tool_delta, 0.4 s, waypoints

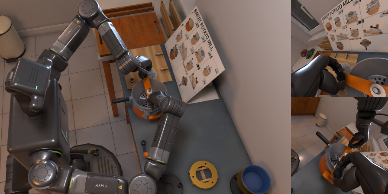R 51 1032 558, -2 100 3, -40 -3 92, 23, tips 15 27 124, 24 65 125, 6 66 125, -10 40 65, -21 39 59. L 5 1031 747, 2 100 3, -52 3 -85, 24, tips 16 -28 124, 23 -66 125, 6 -66 125, -9 -41 65, -21 -39 59. Base. Camera 1182, 1 86 52, 100 -1 0

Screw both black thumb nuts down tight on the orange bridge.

R500501499499497591484t502513497i499494499m500493498r500500496l501501496 L500500500500503591483t499486497i499507498m500506498r499500496l501500496 B500500500
